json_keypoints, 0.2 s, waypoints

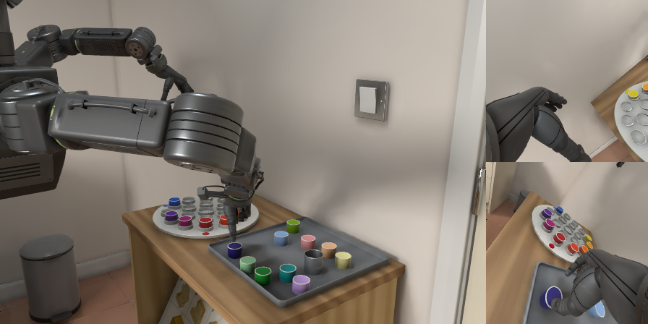R 450 -201 61, 1 1 -100, 48 88 1, 27, tips 13 12 104, 13 67 105, 6 36 62, -9 34 56, -18 33 50. L 535 215 304, 0 0 -100, -100 0 0, 81, tips 13 10 103, 18 -89 104, 3 -90 105, -11 -90 102, -24 -88 86. Base. Camera -52 -960 481, 55 79 -27, 82 -58 -1
{"right": {"points": [448.7, -201.9, 181.1, 438.3, -221.6, 60.9, 460.7, -180.8, 61.3], "thumb": [12.7, 12.3, 104.1], "index": [12.8, 66.8, 105.2], "middle": [5.7, 36.2, 62.2], "ring": [-8.6, 33.5, 55.6], "little": [-17.7, 33.0, 49.9]}, "left": {"points": [535.5, 215.0, 423.8, 485.0, 215.0, 303.9, 585.6, 215.0, 303.7], "thumb": [12.6, 10.3, 103.3], "index": [17.7, -89.0, 104.3], "middle": [3.3, -89.5, 105.2], "ring": [-10.5, -90.1, 102.1], "little": [-23.6, -87.9, 85.7]}, "base": [0.0, 0.0, 0.000]}

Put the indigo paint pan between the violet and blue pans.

{"right": {"points": [451.5, -214.7, 169.4, 440.2, -234.7, 49.3, 463.2, -193.9, 49.5], "thumb": [12.8, 12.1, 104.1], "index": [12.9, 66.9, 105.2], "middle": [5.7, 36.2, 62.3], "ring": [-8.7, 33.4, 55.6], "little": [-17.4, 33.0, 49.9]}, "left": {"points": [535.5, 215.2, 423.6, 485.1, 215.3, 303.7, 585.7, 215.3, 303.6]}, "base": [-0.2, -0.2, 0.000]}
